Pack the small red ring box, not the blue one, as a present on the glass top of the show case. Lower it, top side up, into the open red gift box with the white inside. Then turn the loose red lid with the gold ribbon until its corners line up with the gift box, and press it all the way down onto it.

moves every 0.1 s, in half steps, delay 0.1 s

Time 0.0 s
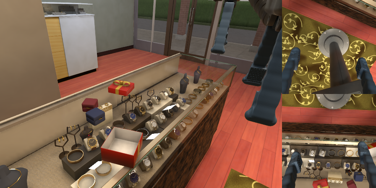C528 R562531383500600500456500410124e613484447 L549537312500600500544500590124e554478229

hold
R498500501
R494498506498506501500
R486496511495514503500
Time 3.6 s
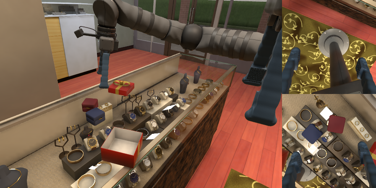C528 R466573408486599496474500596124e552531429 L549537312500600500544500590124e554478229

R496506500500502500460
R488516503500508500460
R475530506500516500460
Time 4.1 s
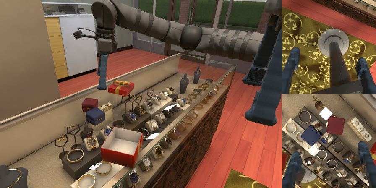C528 R462576409487599497480500598098e550533426 L549537312500600500544500590124e554478229

R443570515500536500500
R443570515501536502500
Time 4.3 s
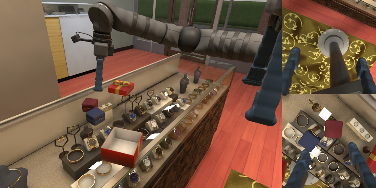C528 R458582410487599498490500599084e547534423 L549537312500600500544500590124e554478229

R449562513501534502500
R463548512501526502500
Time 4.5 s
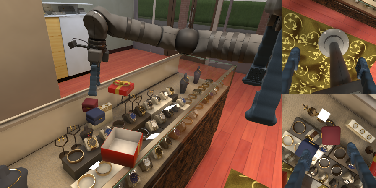C528 R454586411487599499498500600081e544536418 L549537312500600500544500590124e554478229

R474534507501518502500e482502471
R484518505501510502500
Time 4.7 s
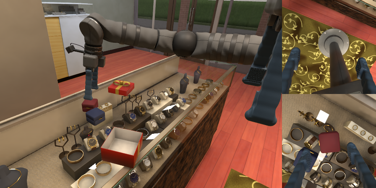C528 R451590412487599500505500600081e542536415 L549537312500600500544500590124e554478229

R492508503
hold
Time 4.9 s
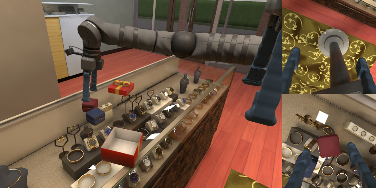C528 R450592412486599501508500600081e542536414 L549537312500600500544500590124e554478229

hold
hold
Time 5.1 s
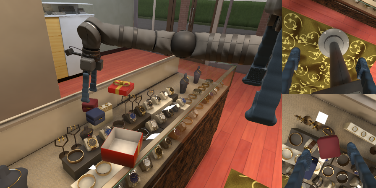C528 R450592412486599501508500600081e542536414 L549537312500600500544500590124e554478229

R500508500
R500518500
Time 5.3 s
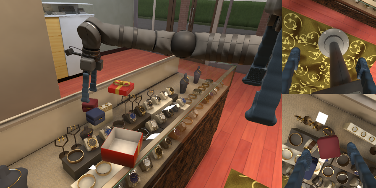C528 R450592412486599501508500600081e542536414 L549537312500600500544500590124e554478229

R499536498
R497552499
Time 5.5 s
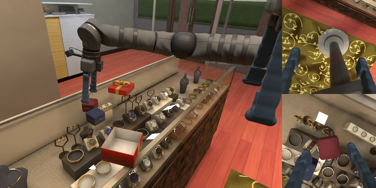C528 R450595412486599501508500600081e542537414 L549537312500600500544500590124e554478229

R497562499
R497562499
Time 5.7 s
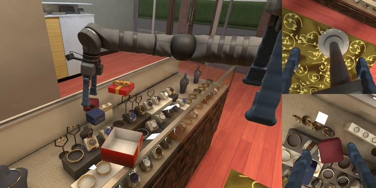C528 R449599412486599501508500600080e542539413 L549537312500600500544500590124e554478229

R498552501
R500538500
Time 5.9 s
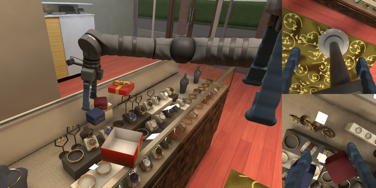C528 R449605412486599501508500600081e542542413 L549537312500600500544500590124e554478229

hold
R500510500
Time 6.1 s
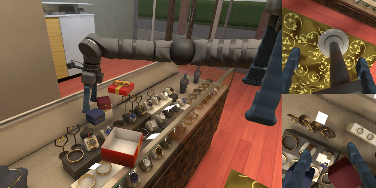C528 R449606412486599501508500600081e542543412 L549537312500600500544500590124e554478229

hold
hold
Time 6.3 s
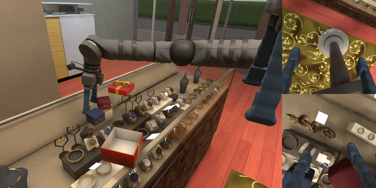C528 R449607412486599501508500600081e542543412 L549537312500600500544500590124e554478229

hold
R500490500
R500474500
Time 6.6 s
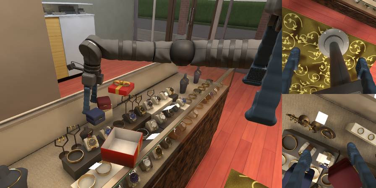C528 R449606412486599501508500600081e542543412 L549537312500600500544500590124e554478229

R500450500
R503430501499506498500
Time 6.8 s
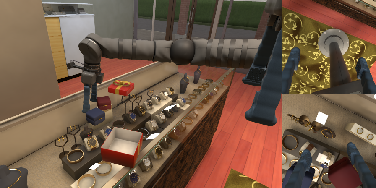C528 R449602412486599501508500600081e542541413 L549537312500600500544500590124e554478229

R509422504496522498500
R519424507494540494500
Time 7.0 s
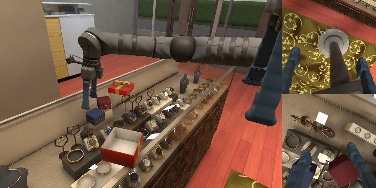C528 R450597412486599501512501599081e542538414 L549537312500600500544500590124e554478229

R525448510493554493500
R528474511493562493500
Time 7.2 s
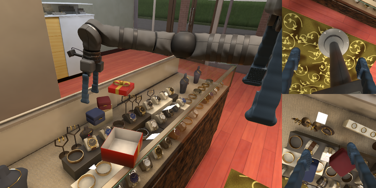C528 R452591413488599501526502597081e542535415 L549537312500600500544500590124e554478229

R530494509493566493500
R531504511493568493500
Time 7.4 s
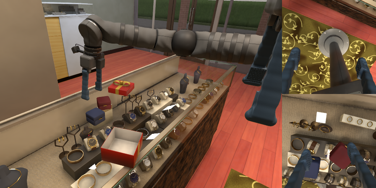C528 R454590414490600501544503590081e543535416 L549537312500600500544500590124e554478229

R531506511495568492500
R530506509495566492500
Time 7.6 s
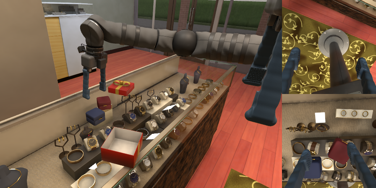C528 R457591415493600501564504577081e544536418 L549537312500600500544500590124e554478229

R528504511496566490500
R528504511496564490500
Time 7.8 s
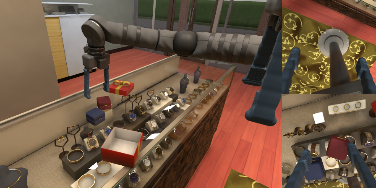C528 R459591416496600501577503563081e545536419 L549537312500600500544500590124e554478229

R525504510497558492500e509494513
R523504509498550494500e509492513
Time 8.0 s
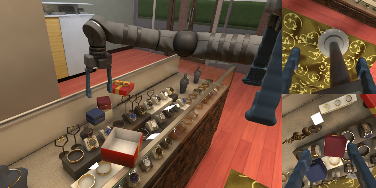C528 R462592417498600500587502549081e545536420 L549537312500600500544500590124e554478229

R516504506500538496500e508492512
R512502504500526496500
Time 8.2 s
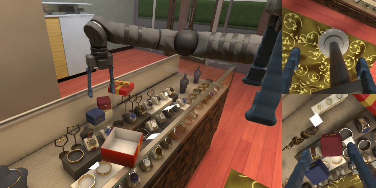C528 R463592417499600500591501541081e546535421 L549537312500600500544500590124e554478229

R506502501499514498500
hold
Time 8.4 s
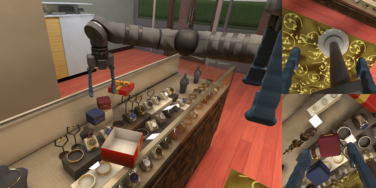C528 R463592417500600500593500536081e546535421 L549537312500600500544500590124e554478229

hold
hold
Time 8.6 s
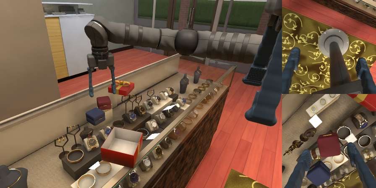C528 R463592417500600500593500536081e547535421 L549537312500600500544500590124e554478229

hold
R500508500
R500518500
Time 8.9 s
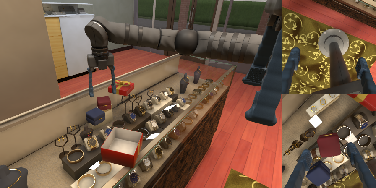C528 R463593417500600500593500536081e547535421 L549537312500600500544500590124e554478229

R502538499
R500552500
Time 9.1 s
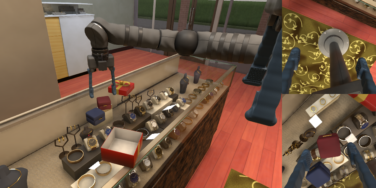C528 R463595417500600500593500536081e547536421 L549537312500600500544500590124e554478229

R500560500
R500560500
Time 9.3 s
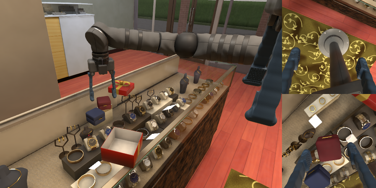C528 R463601417500600500593500536081e547539421 L549537312500600500544500590124e554478229

R500550500
R500538500
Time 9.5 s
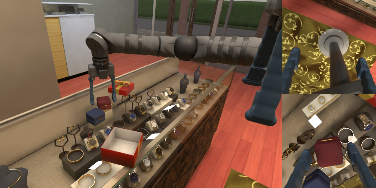C528 R463604417500600500593500536081e547541421 L549537312500600500544500590124e554478229

R500522500
hold
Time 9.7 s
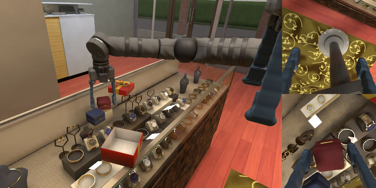C528 R463607417500600500593500536081e547543421 L549537312500600500544500590124e554478229

hold
hold
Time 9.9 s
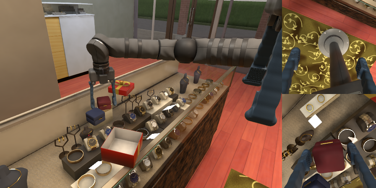C528 R463607417500600500593500536081e547543421 L549537312500600500544500590124e554478229

R500500500500500500468
hold
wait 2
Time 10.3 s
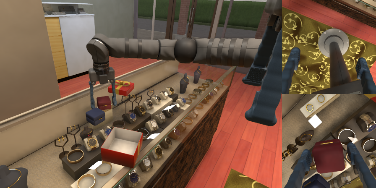C528 R463607417500600500593500536062e547543421 L549537312500600500544500590124e554478229

hold
hold
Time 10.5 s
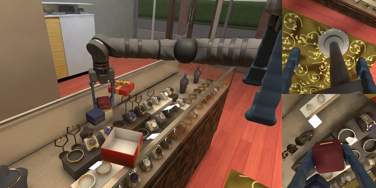C528 R463607417500600500593500536054e547543421 L549537312500600500544500590124e554478229

R500498500
R500486500
R500470500
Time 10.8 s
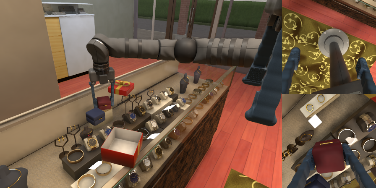C528 R463607417500600500593500536054e547543421 L549537312500600500544500590124e554478229

R500444500
R502420496500498500500
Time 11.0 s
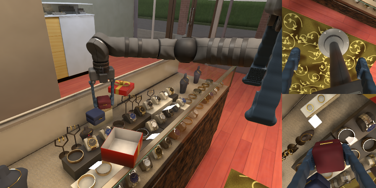C528 R463603417500600500593500536054e547541421 L549537312500600500544500590124e554478229

R510406475499490498500
R522406448499480498500
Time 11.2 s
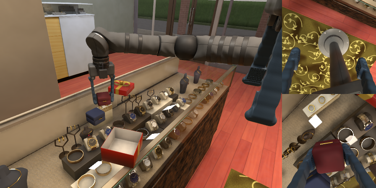C528 R464595416499600500593501537054e547537422 L549537312500600500544500590124e554478229

R534434419499468498500
R543468399500458500500
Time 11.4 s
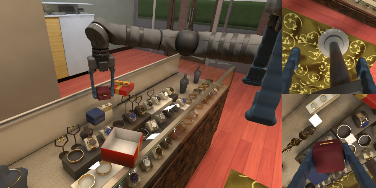C528 R466589410499600500590500544054e548534424 L549537312500600500544500590124e554478229

R548492386499454498500
R550504381499452498500
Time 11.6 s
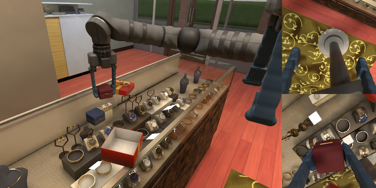C528 R470587401499600500583500556054e549534425 L549537313500600500544500590124e554478229

R551506380499452498500
R551508380499450498500e494516490
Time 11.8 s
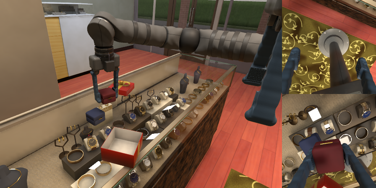C528 R473588394499600501577500564054e550534425 L549537312500600500544500590124e554478229

R550506378499450498500
R549506379499450498500
